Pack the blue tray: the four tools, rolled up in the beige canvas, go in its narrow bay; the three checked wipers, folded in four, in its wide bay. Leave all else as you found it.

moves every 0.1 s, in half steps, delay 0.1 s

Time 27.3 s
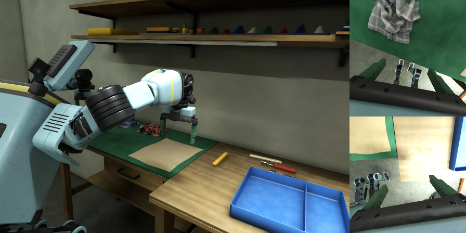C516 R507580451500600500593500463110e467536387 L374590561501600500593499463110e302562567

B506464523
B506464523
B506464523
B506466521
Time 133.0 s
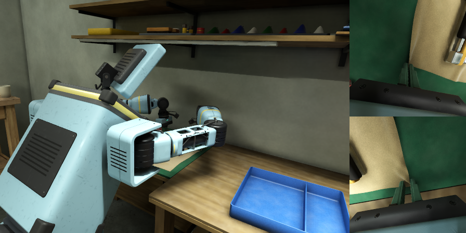C516 R537629544497600496555505584015e542577469 L487627576511599492446499416002e406580564

R495506493
R494506492498500501495
R496506491498500501495
R500506494
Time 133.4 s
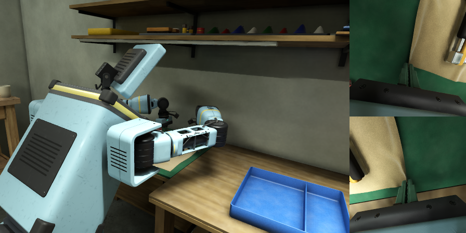C516 R536629543498600496555504584003e543577468 L487627576511599492446499416002e406580564

hold
hold
hold
R498492494501500502500 L498488496503500501500
R496478491505500502500 L495476493504500505500
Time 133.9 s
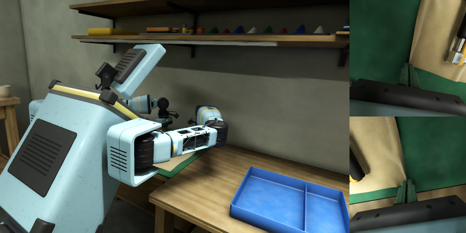C516 R535628543498600496555504584003e543577467 L487626576511599493446500416002e406579564

R496468491508500503500 L494470492506500508500
R495466493508498503500 L493472488506502508500
R494468492505498502500 L493472488505502507500
R491468489504500500500 L490472487503500503500e494476502
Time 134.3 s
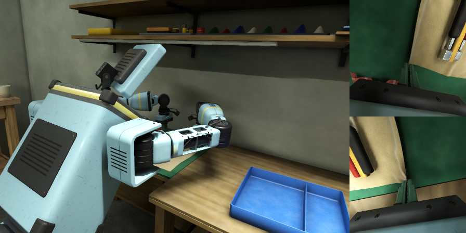C516 R534621541496600502554501584003e546575463 L485620574506600497445500416002e407575564

R489468485 L489472483504500500500
R490472482504500498500 L488470481504500498500
R489474483504500498500 L488472481502500499500
R488476481504500498500 L488476481502500499500
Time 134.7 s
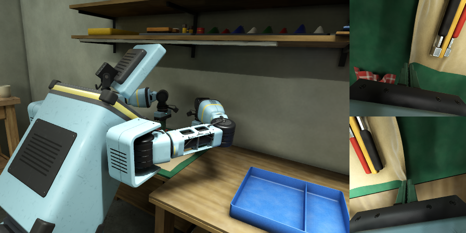C516 R532615537497600505554498584003e548573459 L483613570506600500446503416002e404571565

R485478480504500498500e510484476 L486480478503500497500
R486482478504500498500 L484480477505500496500
R484484477504500498500 L485482474506500498500
R485486474504500498500 L485486474504500498500
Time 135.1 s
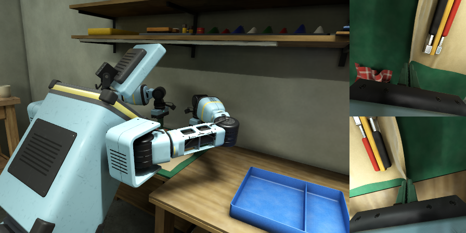C516 R529611532499600508554494584003e550570454 L479609564508600503446507416002e399569567

R485488474505500496500 L484488472503500497500
R483490475505500496500 L482490473505500496500
R480494474506500498500 L480494474506500498500
R482498473506500498500 L482498473506500498500
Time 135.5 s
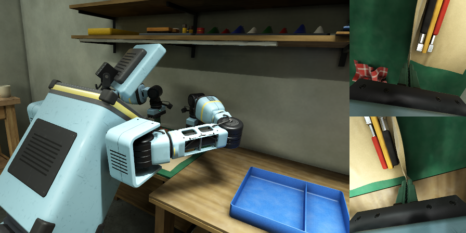C516 R525608526501599512554489584003e552570449 L476607558511599507446512417002e395568568

R484502472505500496500 L484500472505500496500
R482504473507500495500 L482504473507500495500e484496504
R483506475508500494500 L482508473508500494500e484496504
R485510476510500493500 L483510475510500493500e486498504
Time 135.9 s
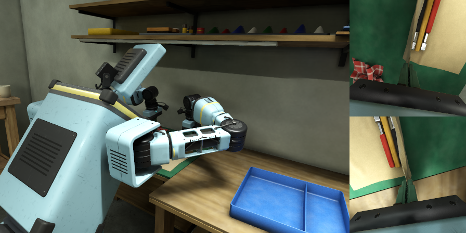C516 R521609520505598518553482583003e554570443 L472607552515598513447519417002e392568569

R486514478510498493500 L485514474510500493500e488498503
R484516478510498493500 L486516478510500493500e488500503
R485520480510500493500 L487522479510502493500e493510503
R489522483508500494500 L489524479510502493500e494508502
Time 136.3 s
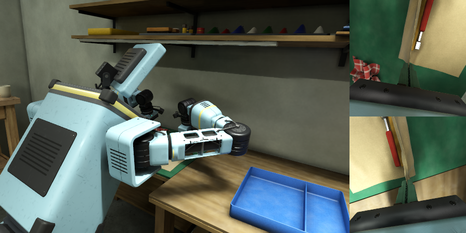C516 R518613515511596526552472581003e555572438 L469611547520596521448528420002e389568570

R489526483509500496500 L490528481510500493500e496508502
R489524485510500493500 L491526484510500493500e500508500
R489528485510500493500 L492530486508500494500e499518503
R488528488510500493500 L493530488508500494500e499518503
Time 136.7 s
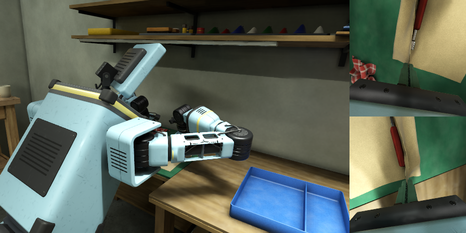C516 R515618512515593533550464578003e556575434 L467617543525593528449537422002e389571570

R491530489508500494500 L493532490508500494500e504514498
R492530491507500495500 L495530489507500497500
R492530492 L498528490506500498500
R493524494 L500524494
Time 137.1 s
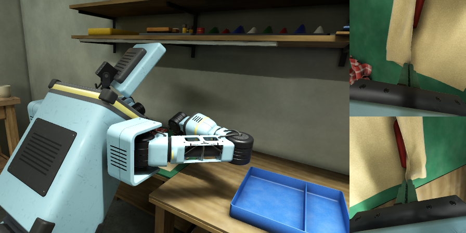C516 R514625510518591538549458576003e556578433 L466624541527590533451543424002e390574570

R497512497 L498514496
L499504498
R500500500
hold
hold
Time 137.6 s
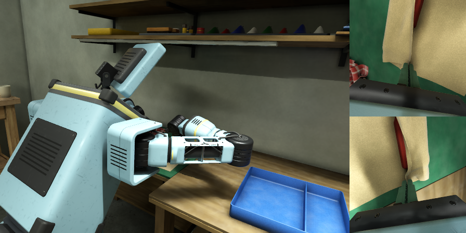C516 R513627510518591538549458576003e556579433 L466626541528590533451543424002e390575570

hold
hold
R502502499
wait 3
R498500496500500500509 L499498498500500500514
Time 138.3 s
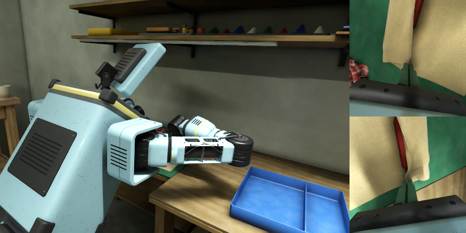C516 R513627510518591538549458576003e556579433 L466626541528590533451543424002e390575570

R497498493500500500516 L498498494500500500516
R494496492 L496498491
R495496493 L494496492
R498496494
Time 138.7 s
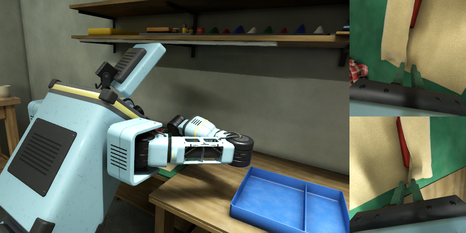C516 R512626508518591538549458576019e556579432 L465625539528590533451543424018e390575570

R499498498
L500500500
hold
R498500496 L498500496
R492496486498500501500 L491496484496500502500
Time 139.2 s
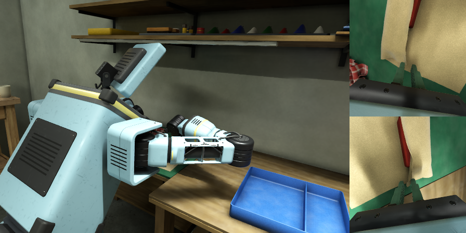C516 R512626508518591538549458576019e557579432 L465625539528590533451543424018e390575570

R484492472495500504503 L484492472493500505503
R480488463492500506500 L480488463490500507500
R478484459488500507507e502480490 L478484459486500508504
R477480460481500512500 L477480460479498513500
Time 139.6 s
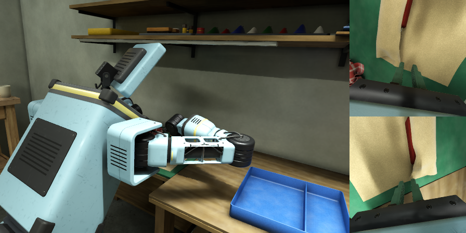C516 R509624501515593533550464578019e557576430 L461623532524593527449536422025e391574570

R476478463477500516510 L477476460477498516503
R479476465475500517500 L480476463477500516500e504486498
R482478467476500515500 L482480467478500514500
R484482472481500512500 L485484474481500512500
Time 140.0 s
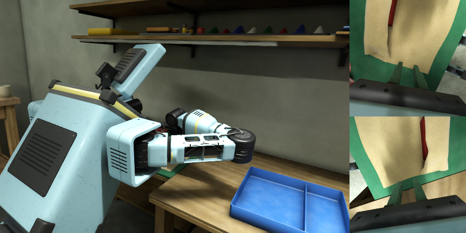C516 R504619493504598517553483583029e557573430 L456618524513598511447517417028e392572570

R487488479487500510500 L490488481487500510500
L495492489493500505500
R499498498 L498498496498500501503
hold
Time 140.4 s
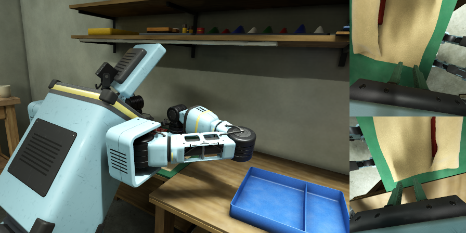C516 R502617489499600509554493584029e557572430 L454616520508600503446507416028e393572569

hold
hold
hold
R493508490498498501500 L490510496498502501500
R485516480 L480518489
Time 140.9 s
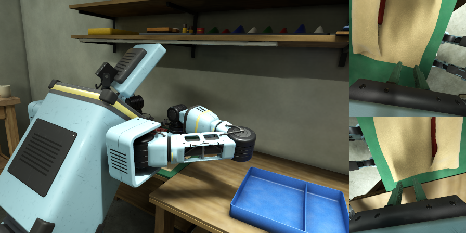C516 R501617488499600509554493584029e557573430 L453617520508600502446506416031e392573570

R482520477498498501500 L476522484498502501500
R481522475496500502500 L476524484496502502500
R484524478496500502500 L477528488
R490522487 L483528490498502501500
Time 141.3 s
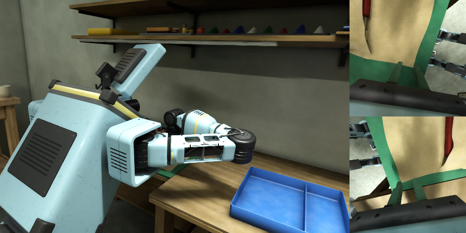C516 R497622483498600507553495585029e557575429 L448622517507600501445504417031e390576570

R495514493498498501500 L491524493
L497518499
L500512500
hold
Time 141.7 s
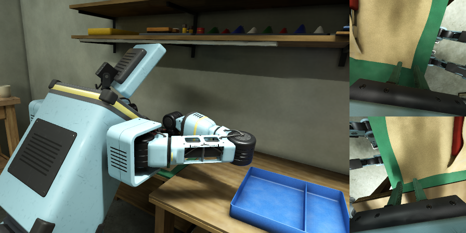C516 R497624483498600506553496585029e557576429 L447626516507600500444504417031e389579571

L500500500
hold
R500502500
Re498494501 L500502500
R500502500e498488501 Le498492496
Re497486499 Le497486497
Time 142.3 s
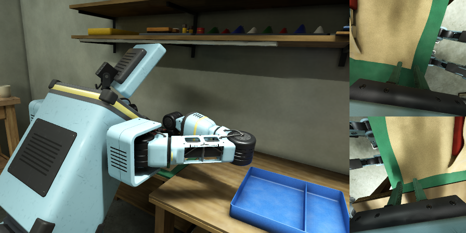C516 R497624482498600506552496585029e557575429 L447627516507600500444504417031e389578570

Re497488497 Le497488497
Re497488497 Le498488496
Re495490498 Le497488497
Re495488498 L500500500e496490495
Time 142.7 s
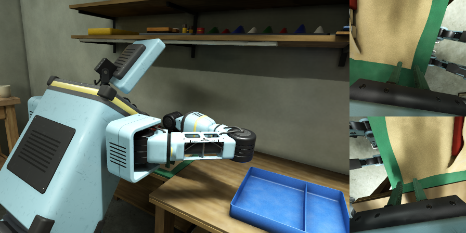C516 R497624483498600506552496585029e556572429 L447626516507600500444504417031e388576570

Re497482497 L500498500e495486493
R500498500e497480499 Le493484494
hold
hold
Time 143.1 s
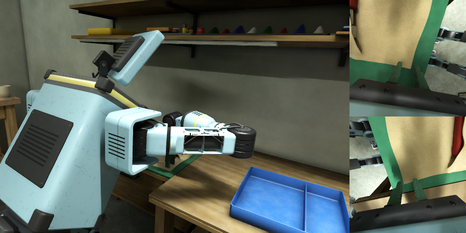C516 R497624483498600506553496585029e556568428 L447626516507600500444504417031e387573569

hold
hold
R500500500
hold
